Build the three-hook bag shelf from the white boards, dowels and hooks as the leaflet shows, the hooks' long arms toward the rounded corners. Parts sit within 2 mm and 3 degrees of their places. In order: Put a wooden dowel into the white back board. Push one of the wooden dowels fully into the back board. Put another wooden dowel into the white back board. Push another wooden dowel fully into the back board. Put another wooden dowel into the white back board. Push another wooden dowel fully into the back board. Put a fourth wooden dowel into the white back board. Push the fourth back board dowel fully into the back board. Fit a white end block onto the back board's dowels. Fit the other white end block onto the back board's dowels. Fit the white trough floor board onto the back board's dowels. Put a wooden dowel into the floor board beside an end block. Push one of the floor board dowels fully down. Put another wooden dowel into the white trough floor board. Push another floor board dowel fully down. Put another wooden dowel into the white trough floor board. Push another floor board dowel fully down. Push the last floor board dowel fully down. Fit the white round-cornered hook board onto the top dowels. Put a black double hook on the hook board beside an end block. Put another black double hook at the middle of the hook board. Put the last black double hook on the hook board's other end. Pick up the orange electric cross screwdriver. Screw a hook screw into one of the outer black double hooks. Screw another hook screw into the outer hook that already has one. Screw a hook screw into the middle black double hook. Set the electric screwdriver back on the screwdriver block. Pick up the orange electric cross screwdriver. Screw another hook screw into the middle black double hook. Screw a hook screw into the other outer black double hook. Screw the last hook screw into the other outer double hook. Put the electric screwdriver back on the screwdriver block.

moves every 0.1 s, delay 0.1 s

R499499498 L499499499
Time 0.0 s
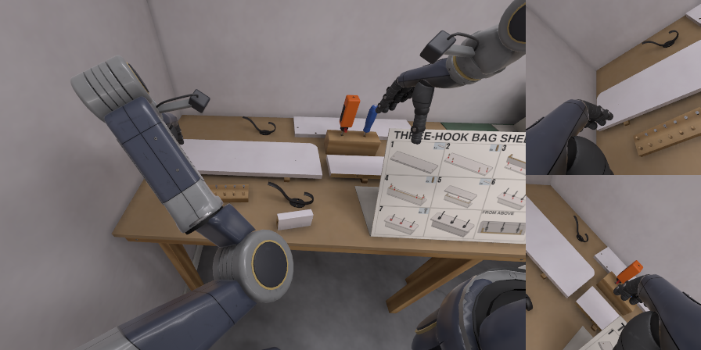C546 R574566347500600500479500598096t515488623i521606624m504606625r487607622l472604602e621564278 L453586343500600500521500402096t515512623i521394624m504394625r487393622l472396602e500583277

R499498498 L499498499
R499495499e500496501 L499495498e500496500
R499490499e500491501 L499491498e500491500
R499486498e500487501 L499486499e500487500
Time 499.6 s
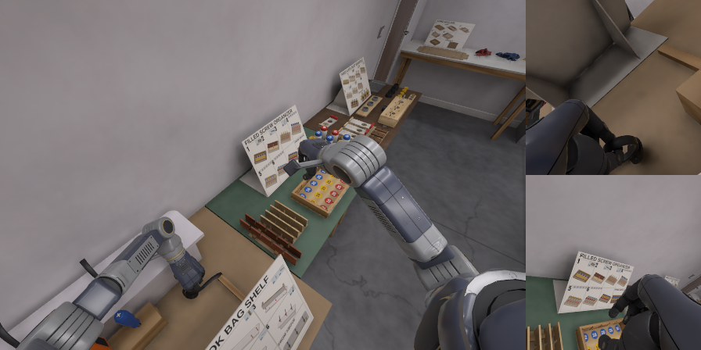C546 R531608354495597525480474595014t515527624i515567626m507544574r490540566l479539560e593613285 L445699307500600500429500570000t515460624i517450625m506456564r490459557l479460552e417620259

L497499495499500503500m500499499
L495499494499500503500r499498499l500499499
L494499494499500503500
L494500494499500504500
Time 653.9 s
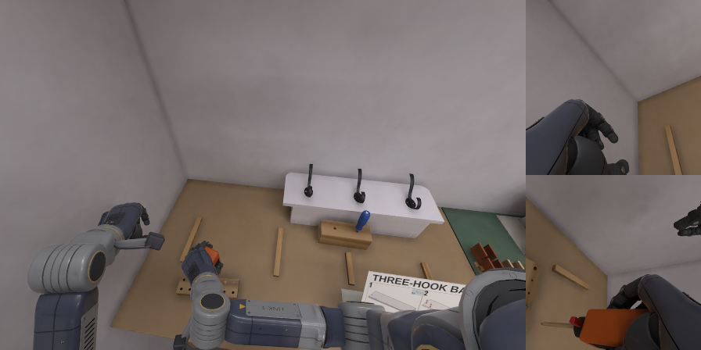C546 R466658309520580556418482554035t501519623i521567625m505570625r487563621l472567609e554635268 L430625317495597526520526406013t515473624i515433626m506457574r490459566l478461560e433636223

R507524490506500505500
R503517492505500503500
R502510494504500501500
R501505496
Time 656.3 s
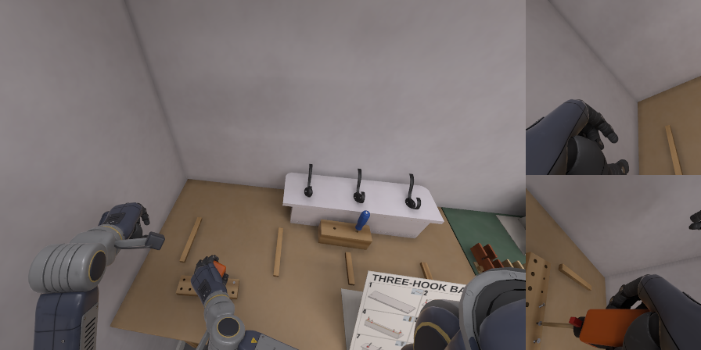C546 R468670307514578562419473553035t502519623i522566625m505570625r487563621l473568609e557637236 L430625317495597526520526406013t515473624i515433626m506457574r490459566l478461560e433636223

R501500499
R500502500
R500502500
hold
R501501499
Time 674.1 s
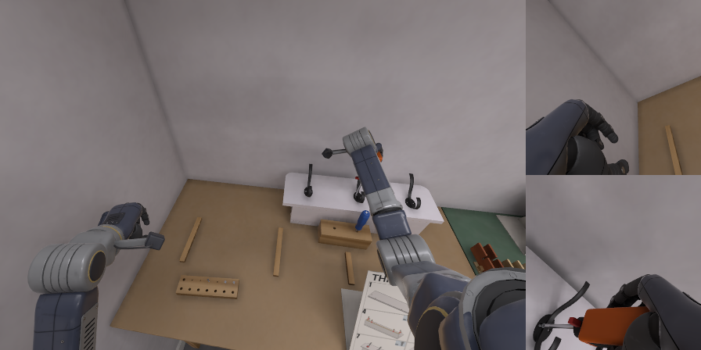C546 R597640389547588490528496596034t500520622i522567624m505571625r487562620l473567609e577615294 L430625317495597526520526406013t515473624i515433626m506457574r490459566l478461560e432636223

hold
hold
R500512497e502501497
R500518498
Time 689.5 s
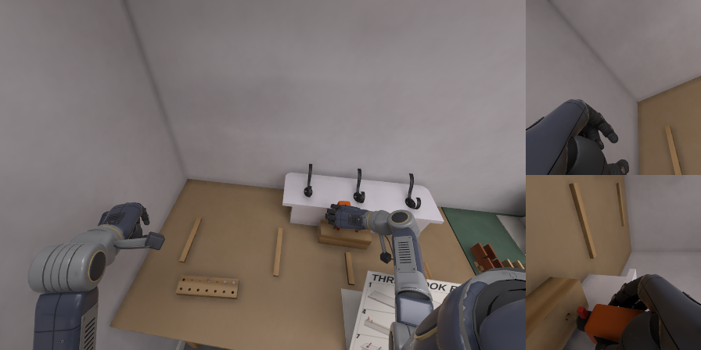C546 R574677361503574568400501504040t515518624i521573626m504573625r487573622l472573609e575634257 L430625317495597526520526406013t515473624i515433626m506457574r490459566l478461560e432636223

Rt501522495i500490497m500496498r500496500
Rt503536489i499484496m500493498
Rt504539486i499481494m501491497r501494498
Rt504539486i499479494m501489497r501493498l500497500
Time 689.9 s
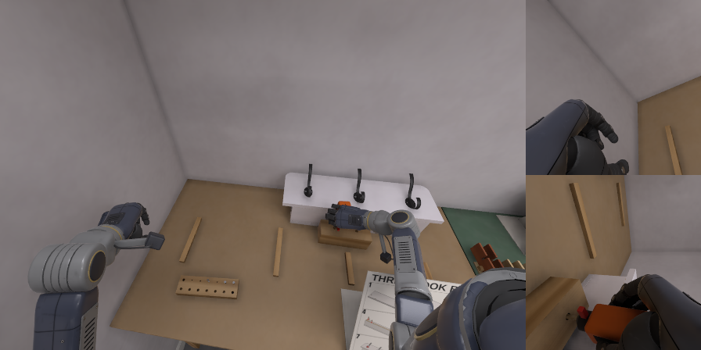C546 R574677361503574568400501504036t515520624i521572625m504572625r487570622l472570609e575634257 L430625317495597526520526406013t515473624i515433626m506457574r490459566l478461560e432636223

Rm501488497
hold
Rt503538486l501498500
hold
hold
Rl500501500
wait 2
Rl500499500
hold
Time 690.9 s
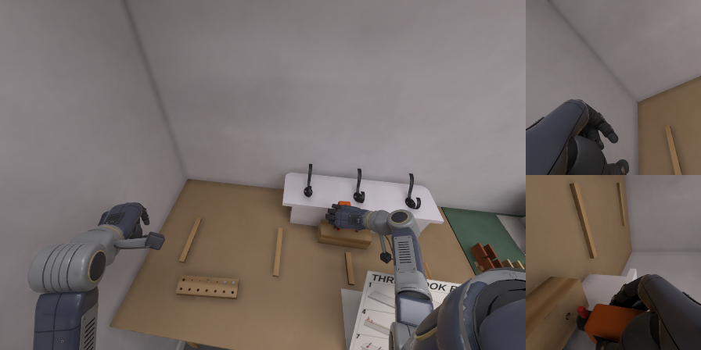C546 R574677361503574568400501504036t516520624i521571625m504571625r487569622l472567609e575634257 L430625317495597526520526406013t515473624i515433626m506457574r490459566l478461560e432636223

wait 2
R499489498e504499499
R499479498
R500472499
R499471499
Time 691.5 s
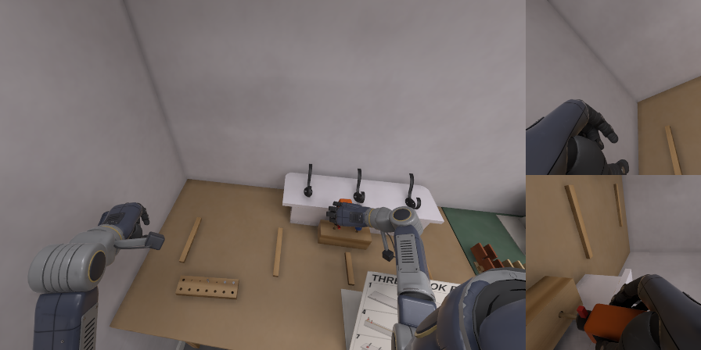C546 R573672361503574567400501503036t516520624i521571625m504571625r487569622l473567609e576633256 L430625317495597525520526406013t515473624i515433626m506457574r490459566l478461560e432636223

R499471499
R499472498
R495474496501499501500
R488477494500497501500
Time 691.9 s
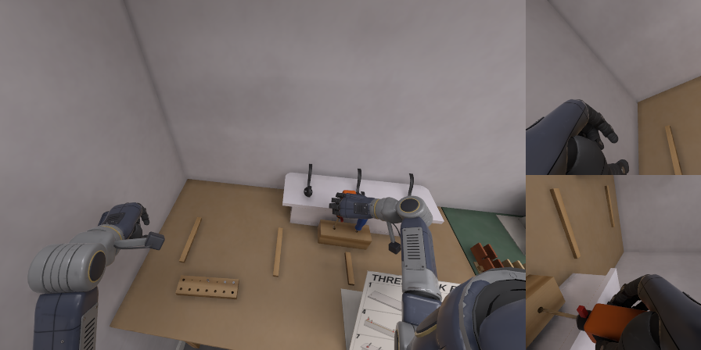C546 R573660361503574568400501503036t517521624i521571625m504571625r487569622l473567609e578633257 L430625317495597526520526406013t515473624i515433626m506457574r490459566l478461560e432636223

R475480488500493500500
R463483482500490500500
R457485478500489500500
R456485478500488500500t500538486e492503494
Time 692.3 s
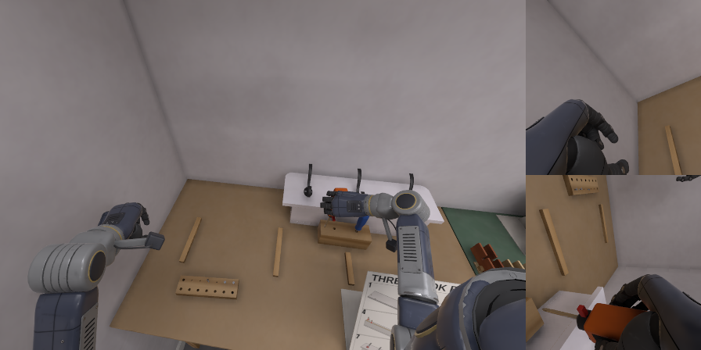C546 R561653355495574567400501492036t517521624i521571625m504571625r488568622l473567609e575634255 L430625317495597525520526406013t515473624i515433626m506457574r490459566l478461560e432636223

R454486478500487500500e493502495
R455488478500488500500e492503496
R454492477500488500500
R454495477500488500500
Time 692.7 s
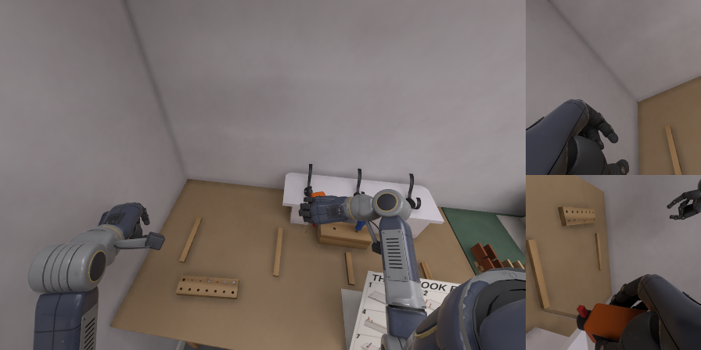C546 R541647346484574565403501474036t517521624i521571625m504571625r488568622l473567609e571635253 L430625317495597525520526406013t515473624i515433626m506457574r490459566l478461560e432636223

R453496477500489501500
R453498477500489500500
R454499477500488500500
R454500477499488500500
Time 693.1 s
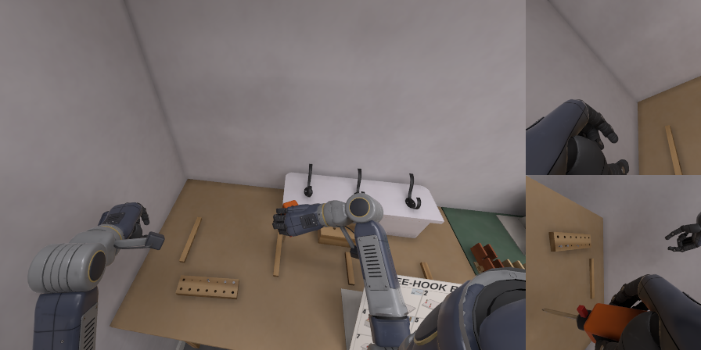C546 R520647336473574562409502458036t517521624i521571625m504571625r488568622l473567609e566637250 L430625317495597525520526406013t515473624i515433626m506457574r490459566l478461560e432636223

R455504478499489500500
R456510478500489501500
R457515479500488501500t499538486i500479494
R458519479500487500500e505498508
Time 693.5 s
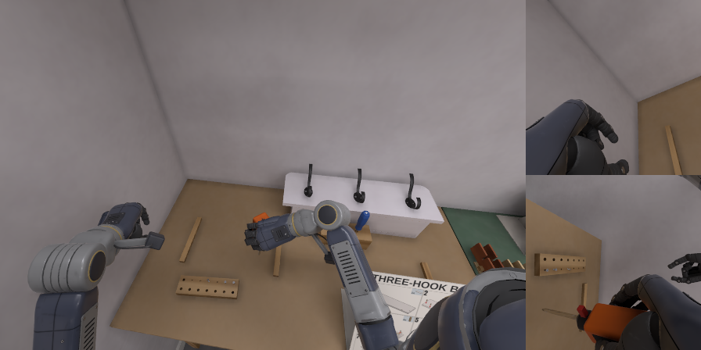C546 R499650327462574555418501443036t517521624i521571625m504571625r488568622l473567609e563637250 L430625317495597526520526406013t515473624i515433626m506457574r490459566l478461560e432636223

R460523480500487500500
R462525481500488500500
R464525482500488501500
R468522484500490501500
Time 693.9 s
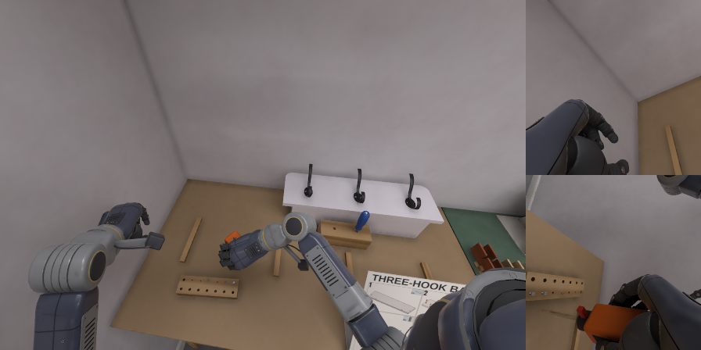C546 R481661318453575547430501428036t516520624i522571625m504571625r488569622l473567609e565637254 L430625317495597526520526406013t515473624i515433626m506457574r490459566l478461560e433636223

R476516488501492500500
R485510492501495500500
R494504496500498501500
hold
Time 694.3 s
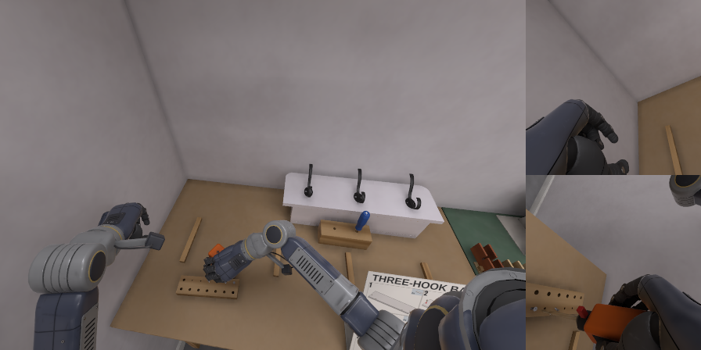C546 R472668313448575542438501421036t516520624i522571625m505571625r488569622l473567609e566635261 L430625317495597526520526406013t515473624i515433626m506457574r490459566l478461560e433636223

hold
hold
hold
R501499500
hold
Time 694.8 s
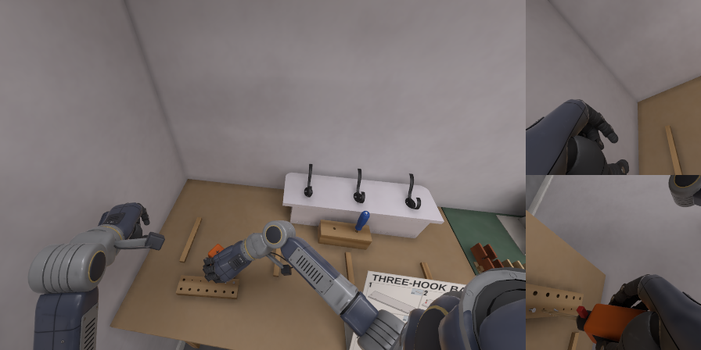C546 R471668313448574542438501421036t516520624i522571625m505571625r488569622l473567609e565635261 L430625317495597526520526406013t515473624i515433626m506457574r490459566l478461560e433636223

R501499500
hold
hold
hold
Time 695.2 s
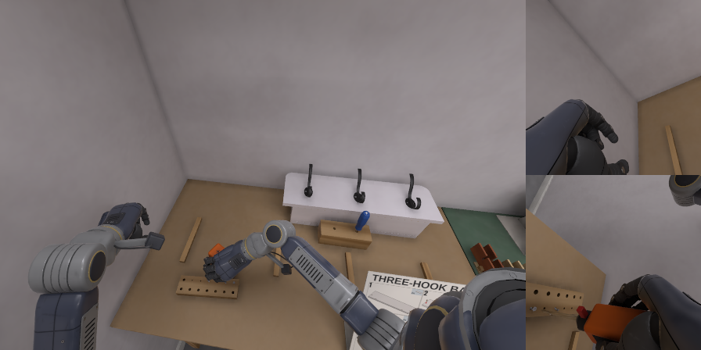C546 R472668314448574542438501421036t516520624i522571625m505571625r488569622l473567609e565635261 L430625317495597526520526406013t515473624i515433626m506457574r490459566l478461560e433636223

R500502498500500498500
R499504498500500496500
R499505499m500489496l501500500
R500504499500500498500
hold
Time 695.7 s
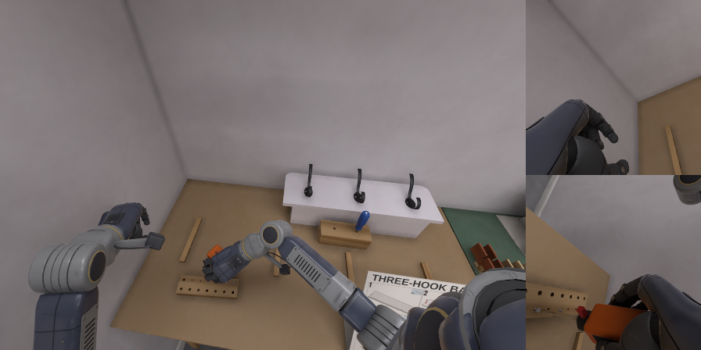C546 R471670314450576542438503421036t516520624i522571625m504571625r488569622l473567609e565635263 L430625317495597526520526406013t515473624i515433626m506457574r490459566l478461560e433636223

hold
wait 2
R500499499
hold
hold
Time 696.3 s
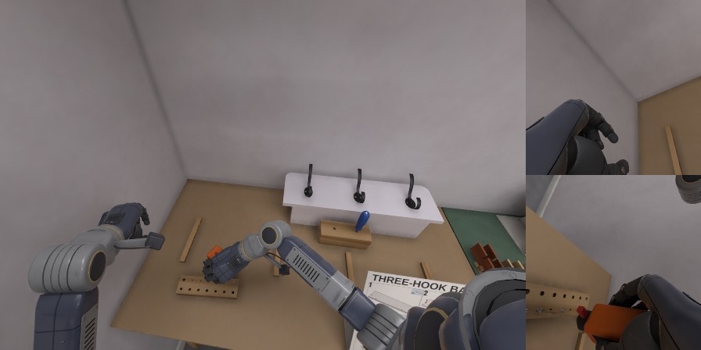C546 R471671314451577542438503421036t516520624i522571625m504571625r488569622l473567609e565635264 L430625317495597526520526406013t515473624i515433626m506457574r490459566l478461560e433636223

hold
R500498499
hold
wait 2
R501501499
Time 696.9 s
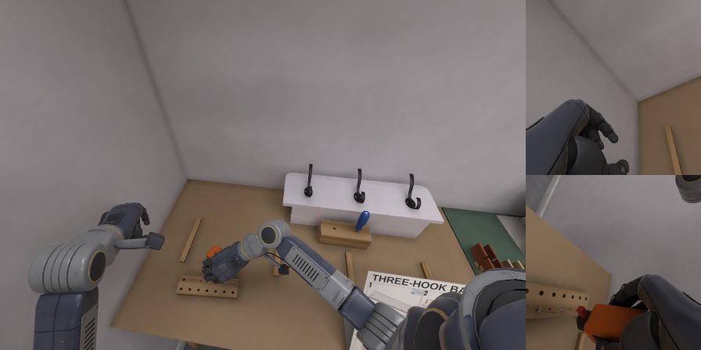C546 R471671314451577542438503421036t516520624i522571625m504571625r488569622l473567609e565635264 L430625317495597526520526406013t515473624i515433626m506457574r490459566l478461560e433636223

R501502499
R501502499
hold
R501502499
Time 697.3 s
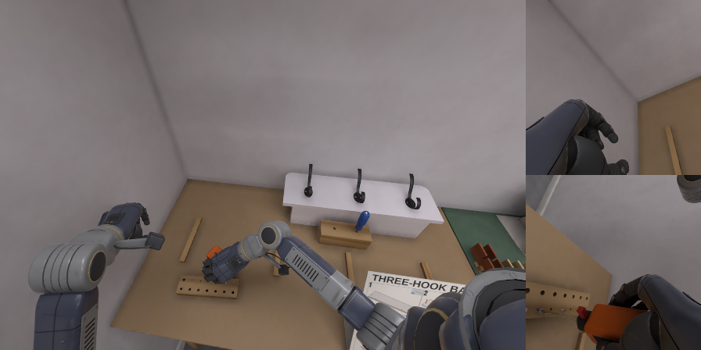C546 R471671314451577542438503421036t515520624i522571625m504571625r488569622l473567609e565635264 L430625317495597526520526406013t515473624i515433626m506457574r490459566l478461560e433636223

hold
hold
Rl499499500
hold
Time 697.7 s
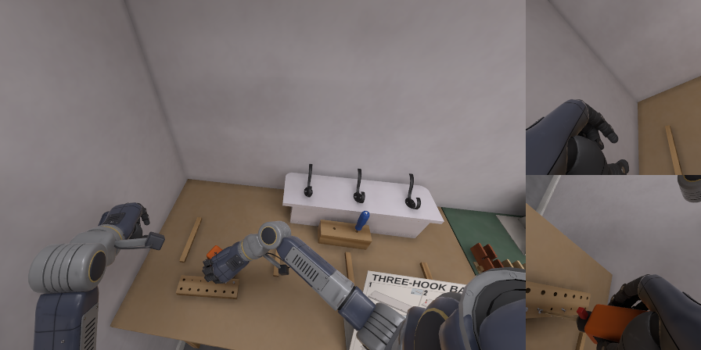C546 R471672314451577542438504421036t514520624i522571625m504571625r487569622l473567609e565635264 L430625317495597526520526406013t515473624i515433626m506457574r490459566l478461560e433636223

hold
hold
Rt502539486l501501500
hold
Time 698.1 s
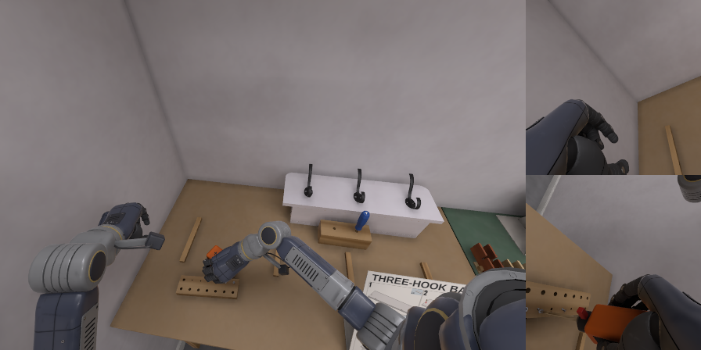C546 R471672314451577542438504421036t514520624i522571625m504571625r487569622l472567609e565635264 L430625317495597526520526406013t515473624i515433626m506457574r490459566l478461560e433636223

hold
Rl500499500
hold
hold
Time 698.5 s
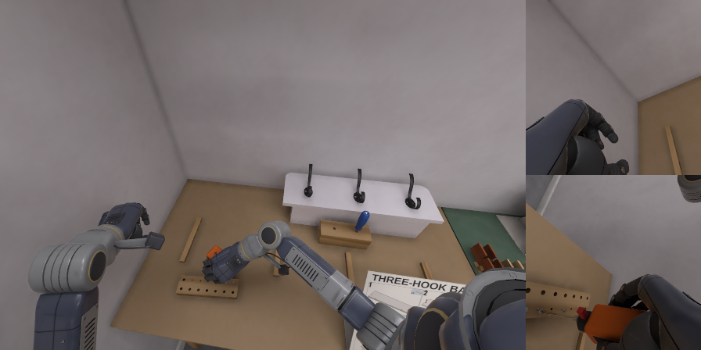C546 R471672314451577542438504421036t514520624i522571625m504571625r487569622l473567609e565635264 L430625317495597526520526406013t515473624i515433626m506457574r490459566l478461560e433636223

hold
hold
hold
hold
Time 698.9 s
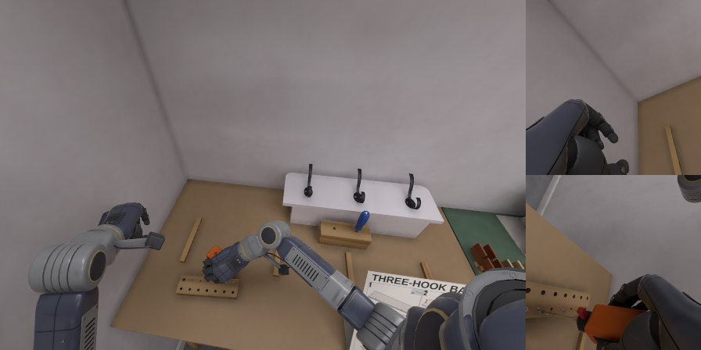C546 R471672314451577542438504421036t514520624i522571625m504571625r487569622l473567609e565635264 L430625317495597526520526406013t515473624i515433626m506457574r490459566l478461560e433636223

hold
Rt503539486
hold
hold
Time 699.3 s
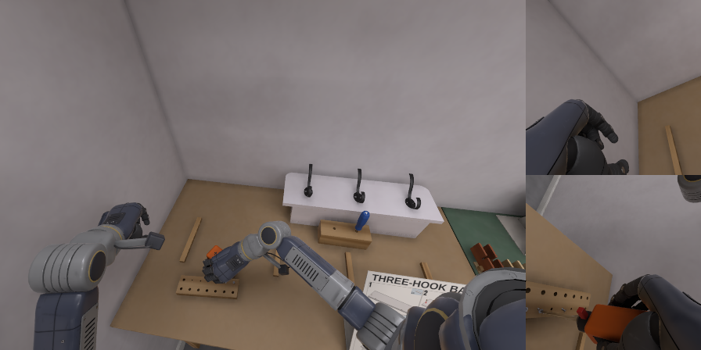C546 R471672314451577542438504421036t514520624i522571625m504571625r487569622l473567609e565635264 L430625317495597526520526406013t515473624i515433626m506457574r490459566l478461560e433636223

hold
hold
hold
hold
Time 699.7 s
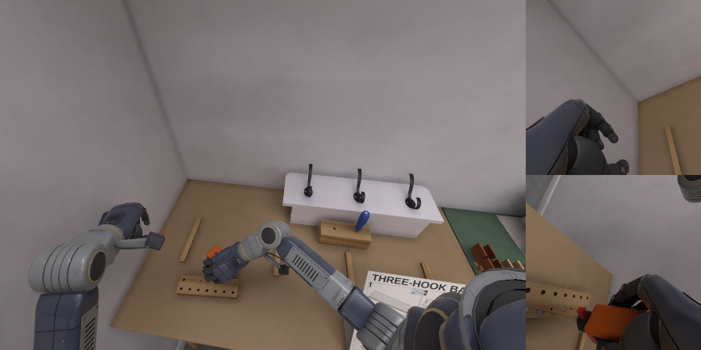C546 R471672314451577542438504421036t515520624i522571625m504571625r487569622l473567609e565635264 L430625317495597526520526406013t515473624i515433626m506457574r490459566l478461560e433636223

hold
hold
hold
hold
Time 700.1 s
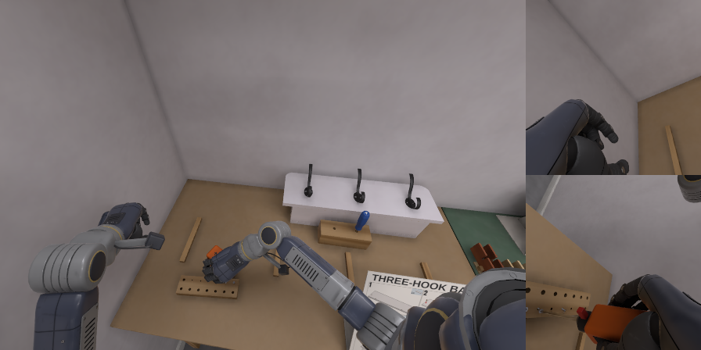C546 R471672314451577542438504421036t515520624i522571625m504571625r487569622l473567609e565635264 L430625317495597526520526406013t515473624i515433626m506457574r490459566l478461560e433636223

Rt504539486m500489497
hold
hold
hold
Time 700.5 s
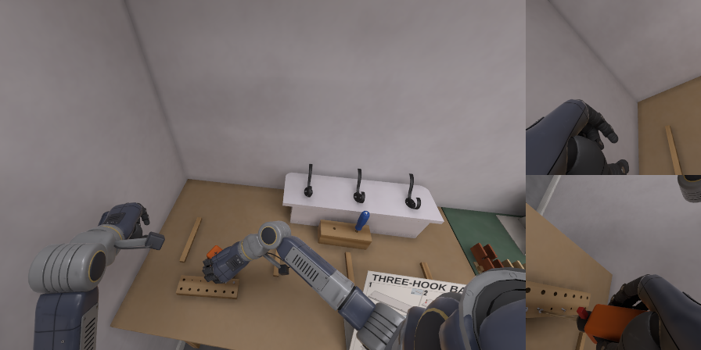C546 R471672314451577542438504421036t515520624i522571625m504571625r487569622l473567609e565635264 L430625317495597526520526406013t515473624i515433626m506457574r490459566l478461560e433636223

R500502498
hold
hold
hold
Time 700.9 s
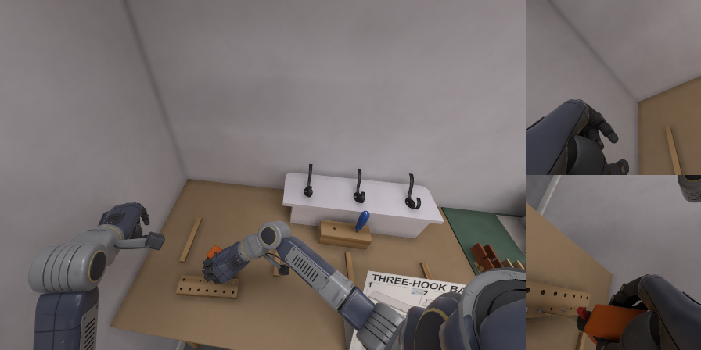C546 R471672314451576542438504421036t515520624i522571625m504571625r487569622l473567609e565635264 L430625317495597526520526406013t515473624i515433626m506457574r490459566l478461560e433636223

hold
hold
hold
hold
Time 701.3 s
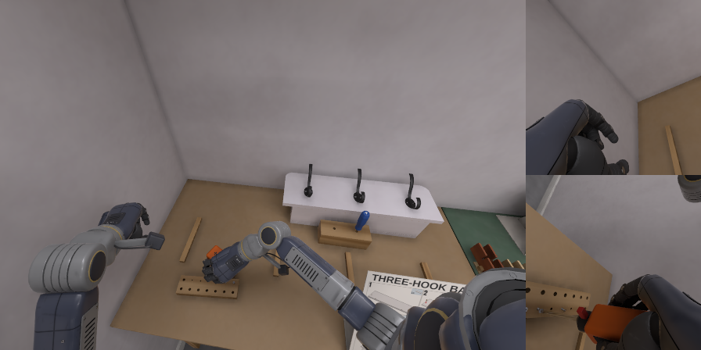C546 R471672314451576542438504421036t515520624i522571625m504571625r487569622l473567609e565635264 L430625317495597526520526406013t515473624i515433626m506457574r490459566l478461560e432636223

hold
R501502498
hold
R501501497
